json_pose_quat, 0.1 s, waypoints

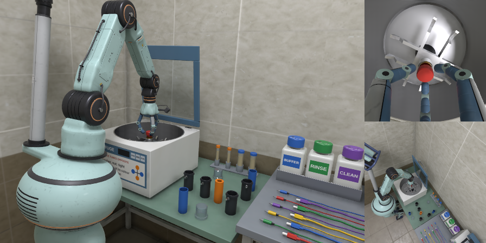R 375 49 925, 1 0 -100, -100 4 -1, 44, tips 0 -31 146, 26 15 147, -26 15 146. Base. Camera -602 -764 1296, 82 52 -24, 54 -84 4
{"arm": {"position": [0.375, 0.049, 0.925], "rotation": [0.003, -0.692, 0.722, -0.001], "gripper": 0.044, "thumb": [0.000, -0.031, 0.146], "index": [0.026, 0.015, 0.147], "middle": [-0.026, 0.015, 0.146]}, "base": [0.000, 0.000, 0.000]}

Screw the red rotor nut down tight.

{"arm": {"rotation": [0.003, -0.696, 0.718, -0.001]}, "base": [0.000, 0.000, -0.001]}
